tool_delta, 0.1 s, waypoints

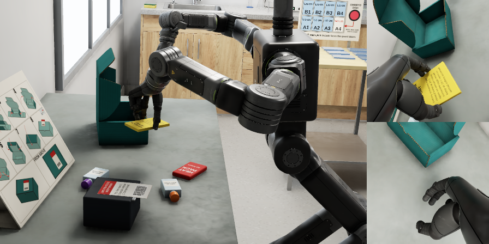R -26 506 2119, 42 91 -4, -77 33 -54, 40, tips 15 19 124, 24 74 125, 7 74 125, -10 40 66, -21 40 59. L -78 504 1576, -1 100 0, 56 0 -83, 70, tips 15 -8 124, 23 -95 127, 6 -93 125, -10 -42 56, -22 -42 51. Base. Camera 1490, 1 30 95, 100 -4 0

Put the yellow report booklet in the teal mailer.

R500501500500500500500t500500500i500499500m500500500r500500500l499500499 L549439500502500463486t500479498i500504501m500517498r500500501l501501501 B500500500
